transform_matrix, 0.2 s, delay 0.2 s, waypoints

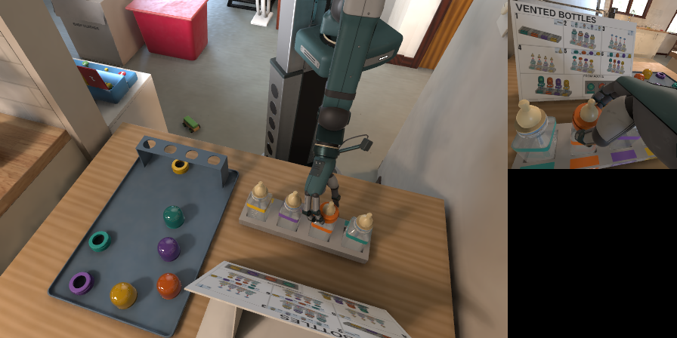R 509 -304 130, 50 16 -85, 30 -95 0, 49, tips 15 16 124, 22 79 125, 4 79 125. Base. Camera 773 -640 812, -54 26 -80, 42 91 2
matrix: 0.814 0.305 0.495 0.509 0.261 -0.952 0.157 -0.304 0.519 0.002 -0.855 0.130; gripper: 0.049; thumb: 0.015 0.016 0.124; index: 0.022 0.079 0.125; middle: 0.004 0.079 0.125
base: 0.000 0.000 0.000

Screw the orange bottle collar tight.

matrix: 0.741 0.188 0.645 0.507 0.141 -0.982 0.124 -0.303 0.657 -0.001 -0.754 0.130; gripper: 0.058; thumb: 0.015 0.012 0.124; index: 0.021 0.083 0.126; middle: 0.004 0.083 0.125
base: 0.001 0.000 0.000
